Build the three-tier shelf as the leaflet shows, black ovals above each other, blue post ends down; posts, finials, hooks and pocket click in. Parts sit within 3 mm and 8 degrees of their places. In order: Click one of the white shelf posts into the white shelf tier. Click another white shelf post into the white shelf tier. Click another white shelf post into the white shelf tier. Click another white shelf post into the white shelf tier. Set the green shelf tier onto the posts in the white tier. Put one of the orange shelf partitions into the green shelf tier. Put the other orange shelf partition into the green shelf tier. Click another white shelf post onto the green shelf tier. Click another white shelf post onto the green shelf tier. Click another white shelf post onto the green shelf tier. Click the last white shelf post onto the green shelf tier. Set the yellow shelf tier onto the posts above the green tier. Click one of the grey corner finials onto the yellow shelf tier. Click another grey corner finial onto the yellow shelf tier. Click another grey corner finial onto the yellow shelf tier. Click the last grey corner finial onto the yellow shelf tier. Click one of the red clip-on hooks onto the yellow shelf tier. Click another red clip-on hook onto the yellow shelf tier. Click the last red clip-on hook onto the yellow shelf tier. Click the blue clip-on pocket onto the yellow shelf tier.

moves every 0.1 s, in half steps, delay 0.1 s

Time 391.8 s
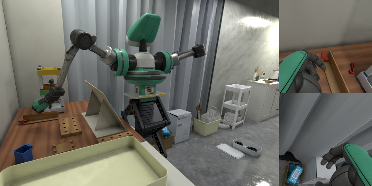C515 R583547674500600500488500599036t515521624i524573626m506573626r490540566l479539560e620490572 L343594484475571565588489547038t515490624i515417625m506456574r490459566l479461560e417486470

L418538480
L413542478500500500500
L413540478500500500500
L427534480
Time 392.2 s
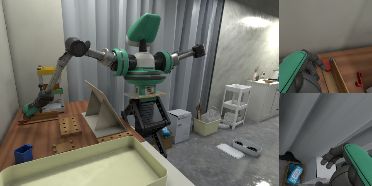C515 R583547674500600500488500599036t515521624i524573626m506573626r490540566l479539560e620490572 L328601481475571566588488546038t515490624i515417625m506456574r490459566l479461560e407497472

L445526485
L470514492
L488504497
hold
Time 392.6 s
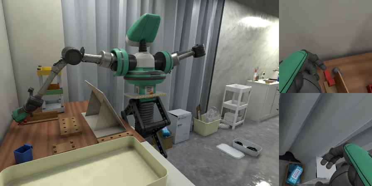C515 R583547674500600500488500599036t515521624i524573626m506573626r490540566l479539560e620490572 L317607478476571566588488546038t515490624i515417625m506456574r490459566l479461560e400508477

L500498500500500500500
hold
L500500500
hold
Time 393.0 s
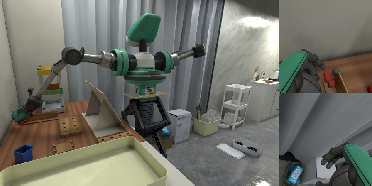C515 R583547674500600500488500599036t515521624i524573626m506573626r490540566l479539560e620490572 L316607477475571566588488546038t515490624i515417625m506456574r490459566l479461560e400508477

L496504500
L485510504501498503500
L476516504503496504500
L473518505503496504500
L476522504503496504500
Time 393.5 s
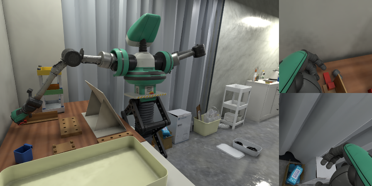C515 R583547674500600500488500599036t515521624i524573626m506573626r490540566l479539560e620490572 L315608478474571566588489547038t515490624i515417625m506456574r490459566l479461560e398511479

L485530504
L493534501
L497532501
L500524500
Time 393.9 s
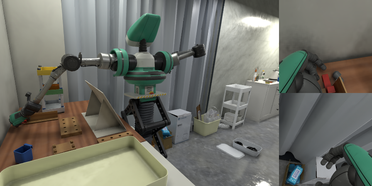C515 R583547674500600500488500599036t515521624i524573626m506573626r490540566l479539560e620490572 L310614478472569567587489548038t515490624i515417625m506456574r490459566l479461560e395518482

hold
L502508501i499499500
Lt498499500
Lt498494500i498506500
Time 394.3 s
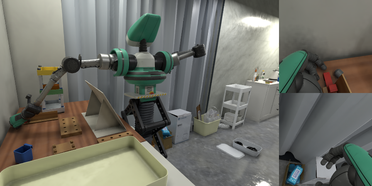C515 R583548674500600500488500599036t515521624i524573626m506573626r490540566l479539560e620490572 L310616478471569567587490548038t517490624i516417625m506456574r490459566l479461560e395521484

hold
hold
Li499505500
hold
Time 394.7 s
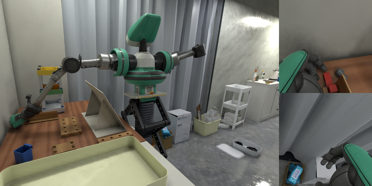C515 R583548674500600500488500599036t515521624i524573626m506573626r490540566l479539560e620490572 L310616478471569567587490548036t517489624i516420625m506456574r490459566l479461560e395521484

Li499505500
Lt498495500i499505500
hold
Lt498495500i499505500
Lt498495500i499505500
Lt498495500i500505500
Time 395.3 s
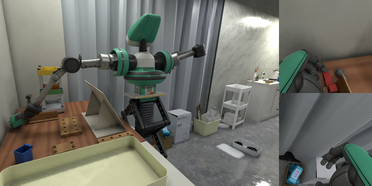C515 R583548674500600500488500599036t515521624i524573626m506573626r490540566l479539560e620490572 L310616478471569566587490548031t517487625i515425626m506456574r490459566l479461560e395521484

L501508503t498497500i500503500
Lt499492499i501507499m500500498r500500498l500500498
Lt499488499i501510498m500500497r500500497l500500497
Lm500500497l501500497
Lt498488498i500510498m500500497r500500497l501500497
Lm500500497r500500497
hold
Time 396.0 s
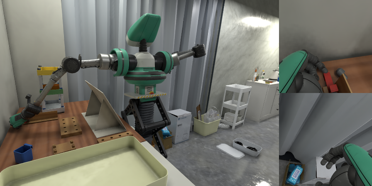C515 R583547674500600500488500599036t515521624i524573626m506573626r490540566l479539560e620490572 L310616478471569567587490548029t518486625i516427625m506456571r490460563l479461557e395521484

Lt498488499m500500497r500500497l500500498
L501504503
L501486503m500500497r500500497l500500498
L499464502
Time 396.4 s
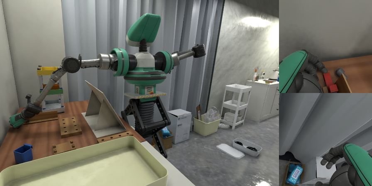C515 R583547674500600500488500599036t515521624i524573626m506573626r490540566l479539560e620490572 L310616478471569566587490548029t517486624i515427625m506456567r491460559l479461554e395521483

L498446499m500500497r499499498l500499498
L500440500
L502440501
L502442501m500499498r500499499l500499499
